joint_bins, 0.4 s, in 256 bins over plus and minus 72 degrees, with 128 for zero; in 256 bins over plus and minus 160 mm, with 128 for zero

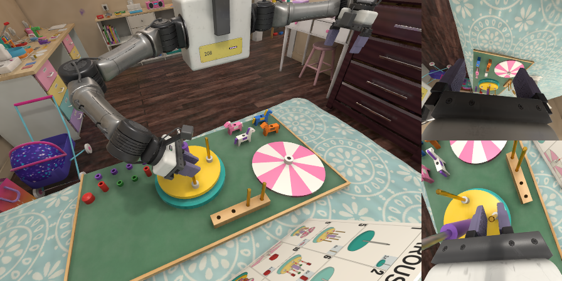R joints 85 57 -93 82 127 -62 113, 593 -311 150, 11 66 -74, 98 -17 -1, 23. L joints 87 70 -66 118 108 -98 -36, 419 321 290, 1 -24 -97, 100 4 0, 94. Torso joints 169. Base. Camera 926 -345 542, -70 20 -68, 36 93 -9

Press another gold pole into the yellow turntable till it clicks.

143 121 123 127 119 118 142 71 128 128 128 128 128 128 128 255 130 128 128 128
